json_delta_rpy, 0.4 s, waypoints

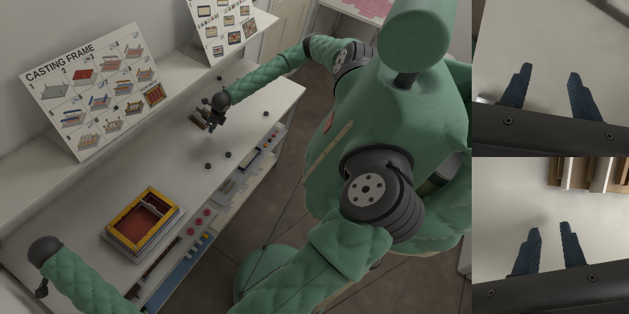R 541 -458 878, 16 -12 -98, -29 -95 7, 25. L 844 360 937, -1 0 -100, 98 -19 -1, 46. Base. Camera 389 625 2027, 1 -63 -78, -98 -15 12

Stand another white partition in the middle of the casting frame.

{"right": {"position": {"x": -15.8, "y": -50.3, "z": -10.0}, "rotation": {"roll": 2.3, "pitch": -4.3, "yaw": -17.7}}, "left": {"position": {"x": 0.1, "y": 0.3, "z": -0.2}, "rotation": {"roll": -0.1, "pitch": 0.0, "yaw": 0.0}}}
